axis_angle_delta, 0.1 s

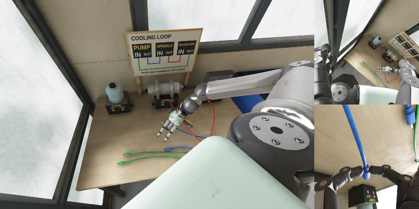R 397 -329 927, 30 31 -90, -49 86 14, 9, tips 0 -15 129, 23 104 128, 0 12 131, -23 104 128. L 185 227 1621, 77 -18 -61, 8 -92 37, 126, tips 0 76 145, 23 -74 147, 0 -74 147, -23 -74 147. Base. Head -36 49. Camera 113 -47 1568, 53 -39 -75, -59 -81 0

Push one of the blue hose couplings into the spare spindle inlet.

right position: 4.4 -2.4 0.0; rotation: -0.01 0.03 -1.00 18.6; gripper: 0.0; thumb: 0.0 1.5 -1.0; index: 0.0 0.1 -0.1; middle: 0.0 -2.2 -1.6
left position: 0.1 0.0 0.0
base: 0.0 0.0 0.0
